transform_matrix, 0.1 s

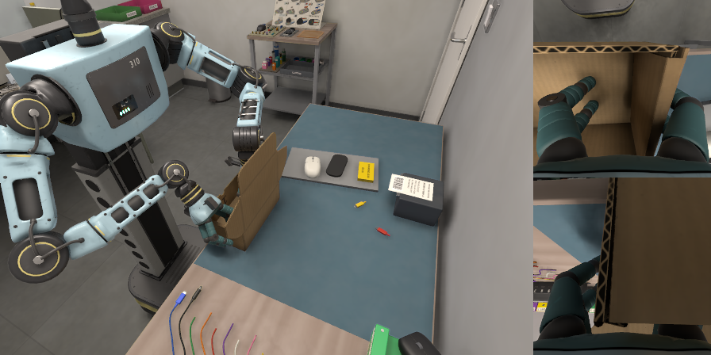R 426 -129 842, 66 -8 -75, 9 100 -2, 30, tips 19 -23 131, 19 23 131, -19 24 131, -19 -24 131. L 417 60 820, 1 6 -100, 10 99 6, 66, tips 18 41 131, 19 -41 131, -19 -42 131, -19 41 131. Base. Camera 724 -505 1467, -32 67 -67, 92 38 -6
right matrix: -0.744 0.092 0.661 0.426 0.053 0.995 -0.079 -0.129 -0.666 -0.024 -0.746 0.842; gripper: 0.030; thumb: 0.019 -0.023 0.131; index: 0.019 0.023 0.131; middle: -0.019 0.024 0.131; ring: -0.019 -0.024 0.131
left matrix: -0.995 0.100 0.007 0.417 0.100 0.993 0.062 0.060 -0.001 0.063 -0.998 0.820; gripper: 0.066; thumb: 0.018 0.041 0.131; index: 0.019 -0.041 0.131; middle: -0.019 -0.042 0.131; ring: -0.019 0.041 0.131
base: 0.000 0.000 0.000

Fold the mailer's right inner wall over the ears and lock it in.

right matrix: -0.851 0.089 0.518 0.419 0.072 0.996 -0.054 -0.129 -0.521 -0.008 -0.853 0.866; gripper: 0.031; thumb: 0.019 -0.023 0.132; index: 0.019 0.024 0.131; ring: -0.019 -0.023 0.131
left matrix: -0.995 0.101 0.010 0.417 0.101 0.991 0.088 0.062 -0.001 0.089 -0.996 0.813; gripper: 0.064; index: 0.019 -0.040 0.132; middle: -0.019 -0.044 0.131
